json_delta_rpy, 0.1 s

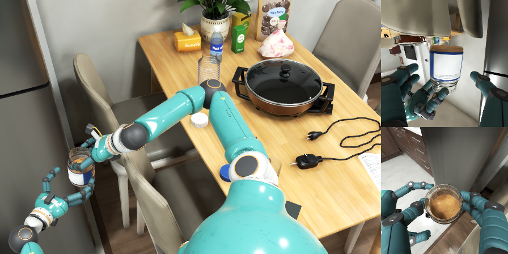R 581 -193 1023, 79 6 -61, 8 -100 0, 60, tips 0 -40 145, 12 36 146, -12 39 146. L 585 -144 978, 5 -100 -7, 99 4 13, 100, tips 0 60 145, 12 -58 146, -12 -58 146. Camera -60 474 1955, 29 -67 -68, -92 -39 0

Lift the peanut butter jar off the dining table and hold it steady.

{"right": {"grip": 0.36}, "left": {"position": {"x": 1.2, "y": -10.9, "z": 0.1}, "grip": 0.74, "index": {"index_x": 0.0, "index_y": 1.4, "index_z": 0.0}, "middle": {"middle_x": 0.0, "middle_y": 1.4, "middle_z": 0.0}}}
